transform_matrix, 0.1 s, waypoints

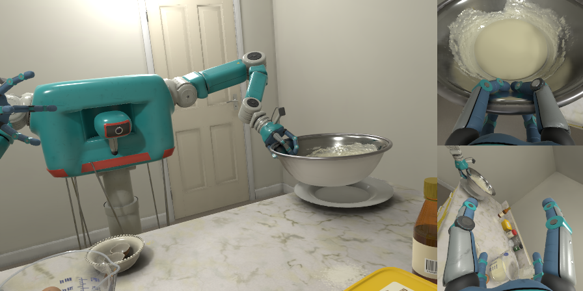R 413 -178 352, 48 87 -7, 88 -47 10, 126, tips 0 -73 123, 72 0 123, 0 72 123, -72 0 123. L 405 490 120, 75 23 -62, 62 -56 55, 7, tips 0 10 119, 9 0 119, 0 -10 119, -10 0 119. Camera 1242 -89 393, -90 37 -22, 39 91 -10
right matrix: -0.053 0.875 0.481 0.413 0.109 -0.474 0.874 -0.178 0.993 0.099 -0.070 0.352; gripper: 0.126; thumb: 0.000 -0.073 0.123; index: 0.072 0.000 0.123; middle: 0.000 0.072 0.123; ring: -0.072 0.000 0.123
left matrix: 0.219 0.620 0.754 0.405 0.800 -0.556 0.225 0.490 0.558 0.554 -0.618 0.120; gripper: 0.007; thumb: 0.000 0.010 0.119; index: 0.009 0.000 0.119; middle: 0.000 -0.010 0.119; ring: -0.010 0.000 0.119

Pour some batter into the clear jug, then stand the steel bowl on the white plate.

right matrix: -0.053 0.875 0.481 0.412 0.108 -0.474 0.874 -0.179 0.993 0.098 -0.069 0.353
left matrix: 0.194 0.592 0.782 0.405 0.794 -0.564 0.229 0.520 0.577 0.576 -0.579 0.112; gripper: 0.000; thumb: 0.000 -0.006 0.106; index: -0.017 0.000 0.095; middle: 0.000 0.018 0.095; ring: 0.018 0.000 0.095
